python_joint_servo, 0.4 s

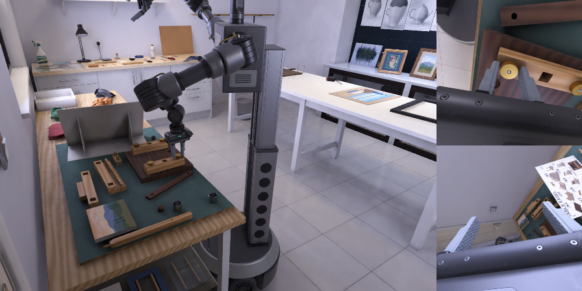R joints 148 61 -113 107 -44 25 -1, 550 -283 721, 60 62 -50, -1 -63 -78, 110. L joints 70 18 -114 116 -71 -30 126, 336 134 94, 1 -1 -100, 88 48 0, 35. Torso joints 921. Base. Camera 296 1377 736, -11 -89 -43, -99 12 1
right.servo_j([2.583, 1.063, -1.974, 1.873, -0.773, 0.432, -0.020])
right.gripper.move(0.110)
left.servo_j([1.224, 0.307, -1.983, 2.032, -1.236, -0.529, 2.200])
left.gripper.move(0.035)
torso.move(0.921)
base.move(0.000, 0.000, 0.000)

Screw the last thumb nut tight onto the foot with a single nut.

right.servo_j([2.583, 1.062, -1.974, 1.871, -0.772, 0.433, -0.021])
left.servo_j([1.224, 0.305, -1.978, 2.032, -1.247, -0.525, 2.748])
left.gripper.move(0.017)
